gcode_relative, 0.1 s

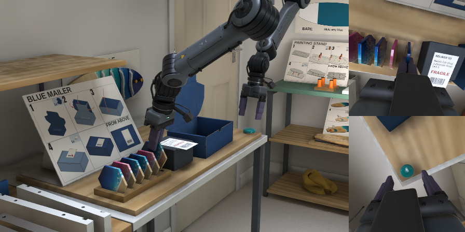R 116 -234 94, 12 17 -98, 82 -58 0, 78. L 362 305 117, 25 -8 -96, -31 -95 0, 7. Base. Camera -61 1681 589, 24 -94 -25, -97 -25 -1

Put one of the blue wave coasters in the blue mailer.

T2 G91 G1 X-0.8 Y-1.4 Z24.0 A-0.3 B0.2 C0.0 S0.0
